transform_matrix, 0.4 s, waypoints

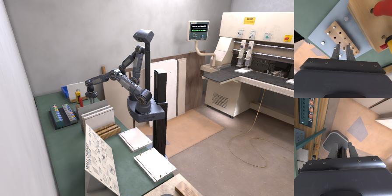R 152 -418 156, 0 0 -100, -71 -71 0, 34. L 522 -149 103, -1 0 -100, 89 -45 -1, 20. Base. Camera 440 1593 946, -25 -87 -43, -96 28 -1
right matrix: 0.707 -0.707 0.003 0.152 -0.707 -0.707 0.001 -0.418 0.002 -0.003 -1.000 0.156; gripper: 0.034
left matrix: 0.455 0.891 -0.006 0.522 0.891 -0.455 -0.001 -0.149 -0.003 -0.005 -1.000 0.103; gripper: 0.020
base: 0.000 0.000 0.000

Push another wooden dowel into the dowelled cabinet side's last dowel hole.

right matrix: 0.707 -0.707 0.003 0.152 -0.707 -0.707 0.002 -0.418 0.001 -0.004 -1.000 0.156
left matrix: 0.455 0.890 -0.004 0.534 0.890 -0.455 0.000 -0.143 -0.002 -0.003 -1.000 0.079
